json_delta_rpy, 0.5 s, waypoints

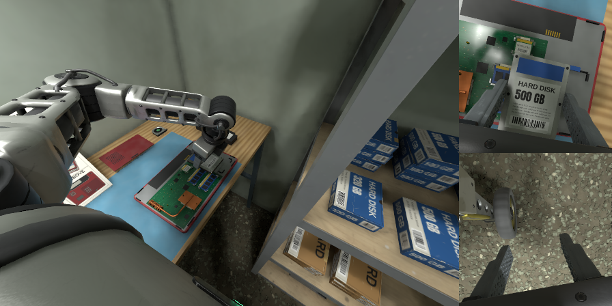R -36 -281 498, 15 -5 -99, 15 -99 8, 60. L 389 278 944, 2 37 -93, 100 -5 0, 69. Base. Head 28 47. Camera 110 37 1349, 60 32 -73, 47 -88 0

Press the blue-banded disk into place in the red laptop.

{"right": {"position": {"x": 0.0, "y": 0.1, "z": 0.0}}, "left": {"position": {"x": 56.3, "y": 1.3, "z": -39.4}, "rotation": {"roll": 0.0, "pitch": 0.0, "yaw": 0.5}, "grip": 0.52}}
